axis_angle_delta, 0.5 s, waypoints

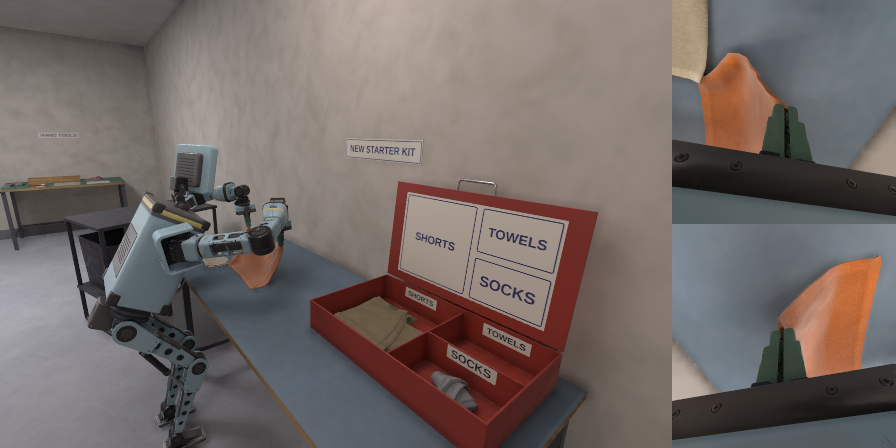R 532 -218 1020, 9 9 -99, -100 0 -9, 2. L 535 216 1021, 9 -10 -99, 100 -2 10, 2. Base. Camera -195 -1688 1561, 57 78 -26, 81 -59 1

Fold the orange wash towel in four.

right position: -3.4 0.1 6.4; rotation: -0.05 -1.00 -0.01 4.2; gripper: 0.0
left position: -3.4 0.0 6.5; rotation: -0.04 -1.00 0.01 4.3; gripper: 0.0
base: 0.0 0.0 0.0
